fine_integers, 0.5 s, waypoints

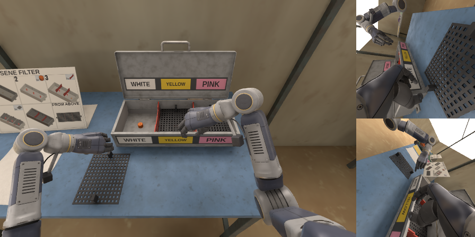R 487 -50 162, 29 11 -95, -2 99 10, 28, tips 15 25 125, 24 69 125, 7 68 125, -10 41 66, -22 40 59. L 484 294 74, 56 -5 -83, 2 100 -4, 16, tips 15 -25 124, 15 -69 126, 6 -43 74, -10 -40 66, -21 -39 60. Base. Head 0 45. Camera 115 1 616, 70 0 -71, 0 -100 0
48738,-5035,16168,-123,28465,1515,2793,1493,2547,12456,2401,6883,12539,654,6797,12527,-979,4071,6581,-2175,3951,5947,48388,29360,7442,155,25476,-631,1558,1550,-2530,12402,1534,-6854,12561,607,-4321,7408,-966,-3998,6627,-2131,-3868,5993,0,0,0,-21,7864

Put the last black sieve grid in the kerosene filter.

48759,-5026,16174,-124,28464,1514,7108,1479,-1206,12307,1601,10609,12380,618,4335,7602,-980,4080,6548,-2129,3949,5883,48368,29376,7444,152,25476,-636,1514,1558,-2448,12403,1523,-6799,12552,572,-4358,7394,-972,-4000,6601,-2112,-3865,5996,-2,13,1,-26,7864
